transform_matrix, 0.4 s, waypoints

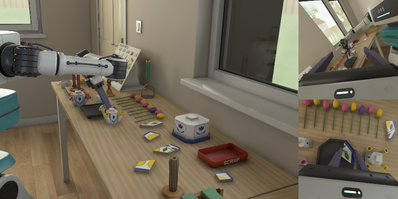R 525 -298 60, 25 -31 -92, -77 -63 0, 46. L 454 158 311, -13 -99 -7, -90 14 -40, 128. Base. Camera -767 -887 521, 92 26 -30, 28 -96 2
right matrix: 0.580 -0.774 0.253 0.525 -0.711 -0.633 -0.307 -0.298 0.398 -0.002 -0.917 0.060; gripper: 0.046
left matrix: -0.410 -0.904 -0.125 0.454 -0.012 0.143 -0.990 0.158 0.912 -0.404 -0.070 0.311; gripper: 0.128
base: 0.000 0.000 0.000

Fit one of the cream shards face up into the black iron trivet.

right matrix: 0.574 -0.779 0.251 0.524 -0.716 -0.627 -0.309 -0.297 0.398 -0.002 -0.918 0.054; gripper: 0.036
left matrix: -0.409 -0.904 -0.125 0.453 -0.012 0.143 -0.990 0.158 0.912 -0.404 -0.070 0.310
